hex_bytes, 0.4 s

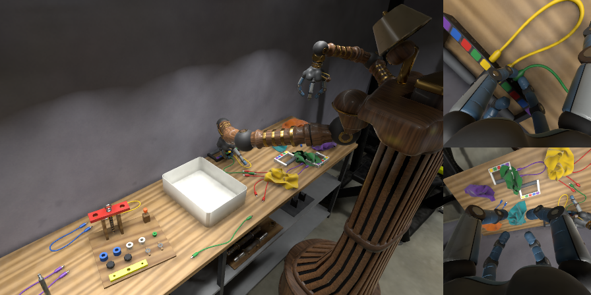R 572 686 1700, 2 100 8, -96 -1 28, 60, tips 0 -40 179, 40 0 179, 0 39 179, -39 0 179. L 113 1147 1680, 20 96 20, 70 0 -71, 163, tips 0 149 155, 15 5 180, 0 -34 132, -12 4 179. Base. Camera 1170, 3 54 84, 100 -5 0

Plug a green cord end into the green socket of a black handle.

800800800800800800B188008008008008008008008008008008008007FB83080280080080029B800800800800800800800800800800800800800800800
